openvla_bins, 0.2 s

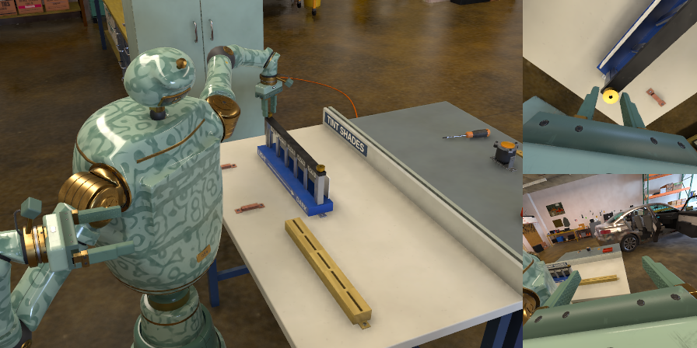R -246 96 919, 92 -16 37, 40 43 -81, 110. L 31 -244 2057, 2 86 52, -64 41 -66, 39. Base. Camera 1025, -2 -86 -51

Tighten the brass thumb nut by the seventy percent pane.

128 128 128 128 128 128 255 128 128 128 126 51 81 90 128 128 128
